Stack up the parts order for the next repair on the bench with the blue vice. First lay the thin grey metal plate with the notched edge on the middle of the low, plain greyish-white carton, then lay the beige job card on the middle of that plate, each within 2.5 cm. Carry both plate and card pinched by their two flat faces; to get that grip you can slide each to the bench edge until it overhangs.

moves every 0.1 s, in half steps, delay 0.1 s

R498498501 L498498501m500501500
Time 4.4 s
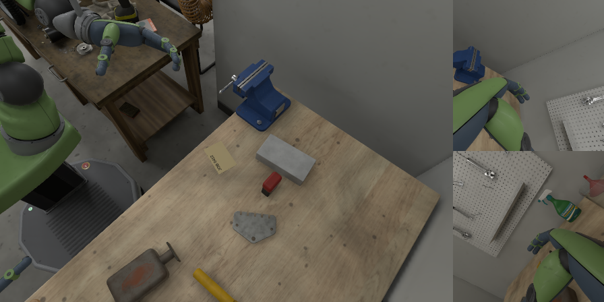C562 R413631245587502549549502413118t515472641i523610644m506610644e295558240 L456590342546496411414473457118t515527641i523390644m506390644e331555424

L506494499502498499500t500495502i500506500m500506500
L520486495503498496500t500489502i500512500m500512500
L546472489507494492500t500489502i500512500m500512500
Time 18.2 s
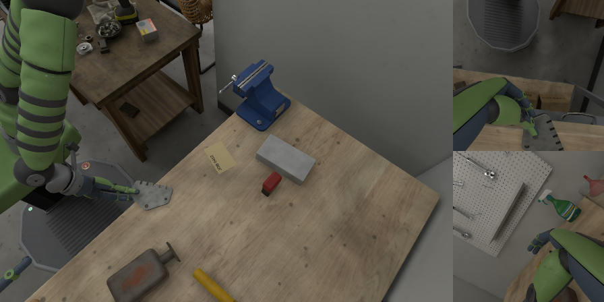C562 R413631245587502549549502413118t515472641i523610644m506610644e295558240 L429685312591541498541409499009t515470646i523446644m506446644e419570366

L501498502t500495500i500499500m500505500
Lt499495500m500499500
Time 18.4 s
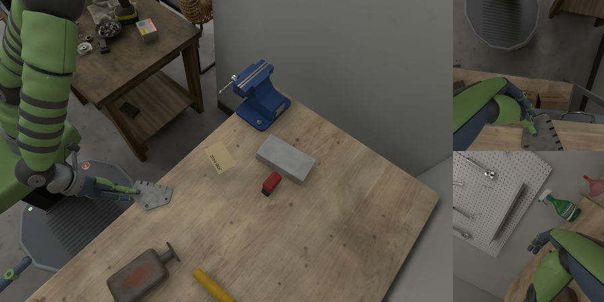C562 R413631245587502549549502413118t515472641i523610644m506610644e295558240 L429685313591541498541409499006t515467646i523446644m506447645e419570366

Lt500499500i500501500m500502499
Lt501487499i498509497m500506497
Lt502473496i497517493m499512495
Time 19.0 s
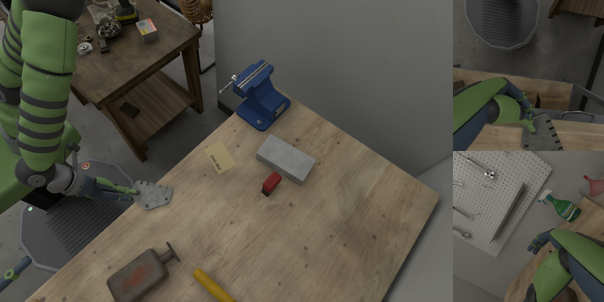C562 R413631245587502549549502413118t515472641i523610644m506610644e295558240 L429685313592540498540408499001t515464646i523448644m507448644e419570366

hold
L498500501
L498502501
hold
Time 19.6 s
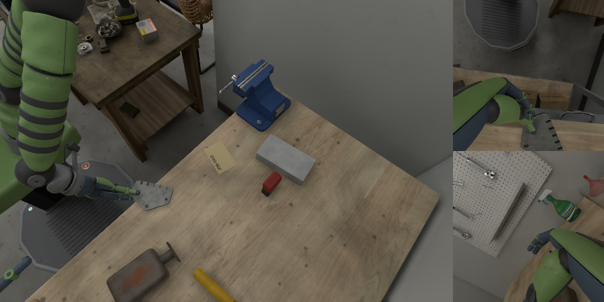C562 R413631245587502549549502413118t515472641i523610644m506610644e295558240 L429685313592540498540408499001t515464646i522449643m507449644e420570366

hold
L498492501
L499484503
L507468510
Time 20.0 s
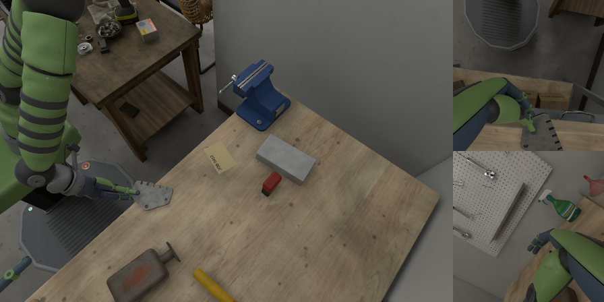C562 R413631245587502549549502413118t515472641i523610644m506610644e295558240 L429685313592540498540408499001t515464646i522449643m507449644e419570366

L520454522500498500500
L543444537500492500500
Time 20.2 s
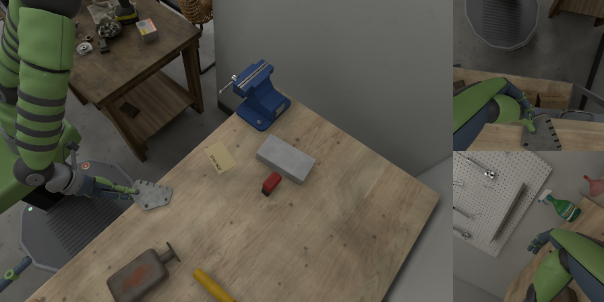C562 R413631245587502549549502413118t515472641i523610644m506610644e295558240 L430681314591540498540408499000t514463646i522449643m507448644e416567370

L563442551501488497500
L585444556502480495500
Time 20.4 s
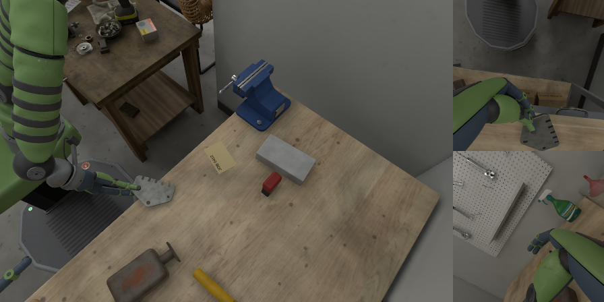C562 R413631245587502549549502413118t515472641i523610644m506610644e295558240 L433678317591541500541409500000t514463646i523448643m507448645e411562376

L602452557503476492500e469480555
L613460549502472490500
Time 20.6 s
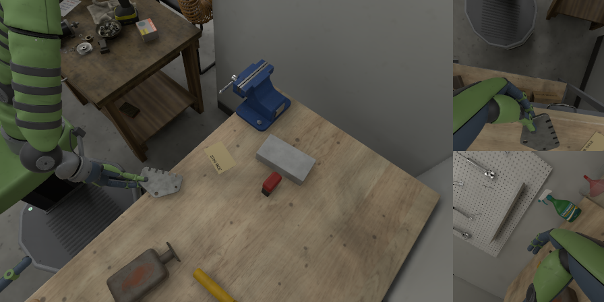C562 R413631245587502549549502413118t515472641i523610644m506610644e295558240 L443672323592539508539408502000t514463646i523448643m507448645e407559381

L620466546502472490500t506465492m498515492
L622472540502472490500
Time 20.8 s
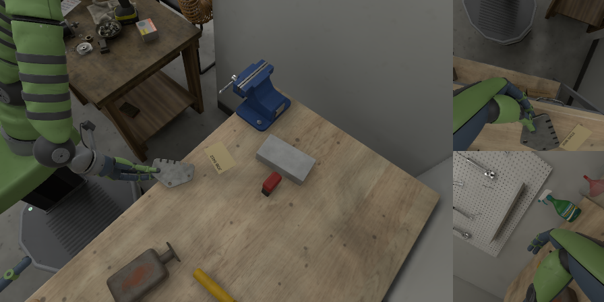C562 R413631245587502549549502413118t515472641i523610644m506610644e295558240 L451670326592537514537407504000t514463646i523448643m507448645e407560384

L626474534505472491500
L628480529505472491500
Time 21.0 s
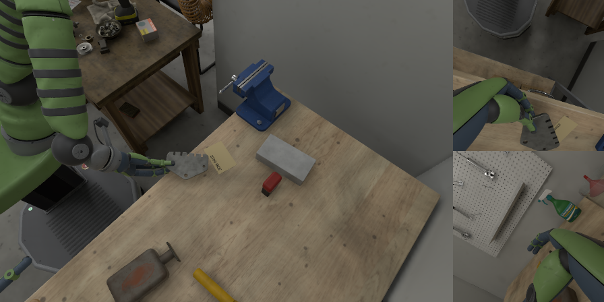C562 R413631245587502549549502413118t515472641i523610644m506610644e295558240 L464667331591534523534406507000t515463646i523448644m506448645e409561385

L630484523503472492500
L630488519502472490500
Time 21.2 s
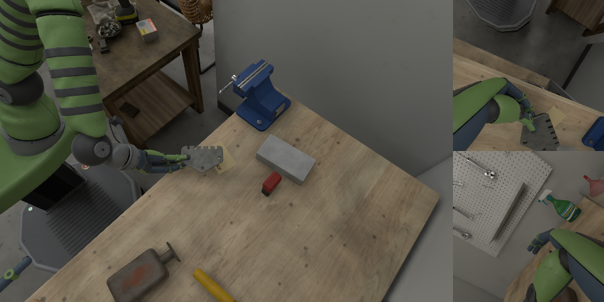C562 R413631245587502549549502413118t515472641i523610644m506610644e295558240 L473666333590533530532406508000t515463646i523448644m506448645e412564384

L630490514502472490500e562554481
L631494509504472489500
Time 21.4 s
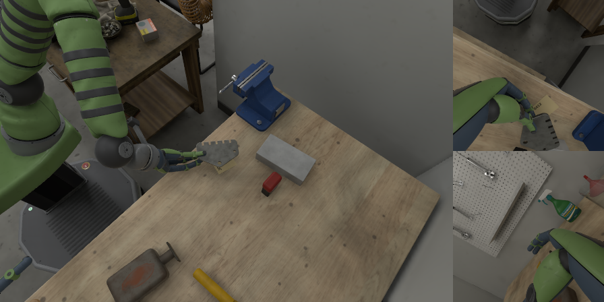C562 R413631245587502549549502413118t515472641i523610644m506610644e295558240 L487665336587530539528405511000t515463646i523448644m506448645e417568383

L633498504504472489500
L634502496504472489500
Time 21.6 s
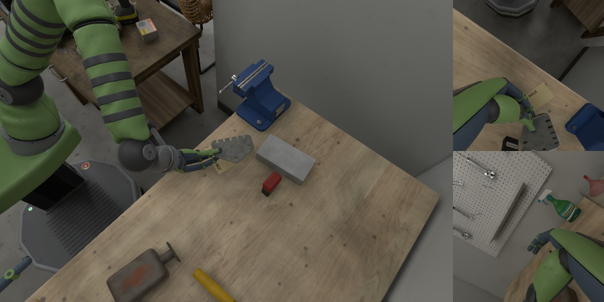C562 R413631245587502549549502413118t515472641i523610644m506610644e295558240 L498665337584528547525404512000t515463646i523448644m506448645e423573380

L632508488502474490500
L624512477503476492500
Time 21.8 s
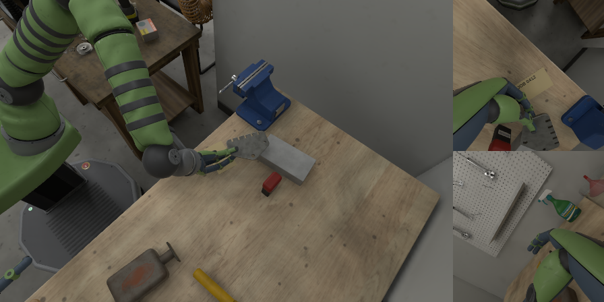C562 R413631245587502549549502413118t515472641i523610644m506610644e295558240 L507665337581526552523403513000t515463646i523448644m506448645e429580376

L613516471503480492500
L586516471
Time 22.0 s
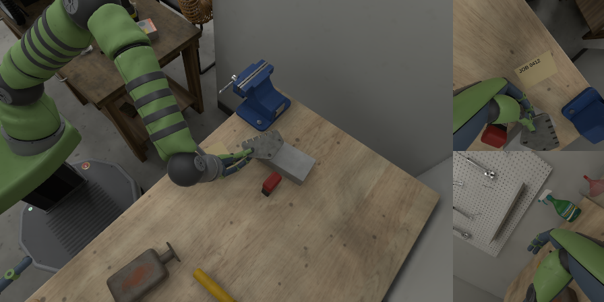C562 R413631245587502549549502413118t515472641i523610644m506610644e295558240 L520667335576524560520403514000t515463646i523448644m506448645e434587370

L557512476502494495500
L528504484
